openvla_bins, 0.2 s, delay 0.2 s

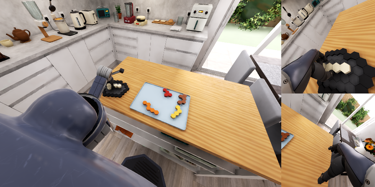R 498 58 315, 0 65 76, 58 -62 53, 96, tips 15 -12 123, 21 106 124, 4 106 125, -13 107 122, -28 104 102. L -229 -71 755, 2 63 77, 41 70 -58, 12, tips 15 -30 124, 16 -68 125, 6 -45 62, -10 -42 56, -22 -42 51. Base. Head 35 50. Camera 1434, 0 -65 -76

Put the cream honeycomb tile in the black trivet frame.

128 128 128 128 128 128 255 128 128 128 128 128 128 128 128 128 128 128 128 128 128 128 130 131 130 130 127 127 0 128 128 128 128 128 128 128 128 128 128 128 128 128 128 128 128 128 128 128 128
